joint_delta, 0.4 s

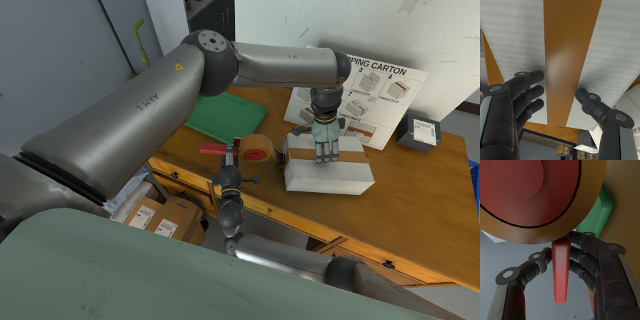R joints 23 0 -94 75 69 -17 -155, 517 168 101, 95 32 0, -1 3 -100, 16, tips 0 -17 144, 23 18 147, 0 16 147, -23 15 146. L joints 91 -8 -111 54 -58 21 -9, 583 -145 126, -4 -29 -96, 98 20 -10, 43, tips 0 30 145, 23 -30 147, 0 -30 147, -23 -30 146. Torso joints 772. Base. Head 15 57. Camera 119 19 701, 52 14 -84, 26 -96 0

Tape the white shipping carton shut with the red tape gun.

R499485503495500497495485t500526487i500479490m500482493r500484493 L490492491478501517490512t500512501i500500500m500500500r500500500 B500500500 E499500
